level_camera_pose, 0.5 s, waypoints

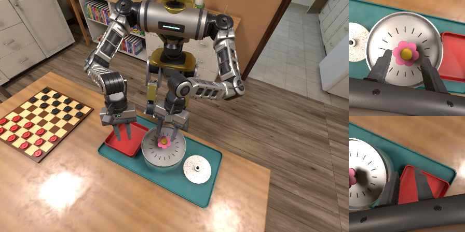R -144 539 281, 8 93 -37, -98 0 -20, 26. L 11 538 296, -16 93 -32, -89 0 45, 51. Base. Camera 724, 7 81 58, 100 -8 0
R464635320508593463402500480026 L503634324484593468411500545051 B500500500

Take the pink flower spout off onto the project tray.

L502643323
